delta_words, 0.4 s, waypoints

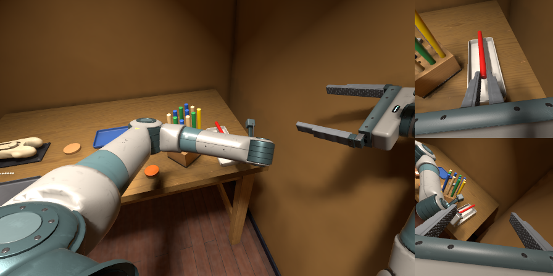R 279 254 437, -54 30 79, 67 -42 62, 128. L 93 531 603, -21 60 77, 97 0 26, 14. Camera 1400, 0 63 78, 100 0 0

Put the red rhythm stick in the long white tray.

R tipaway 0 L right 2 down 10 near 7 tipaway 0 close 14
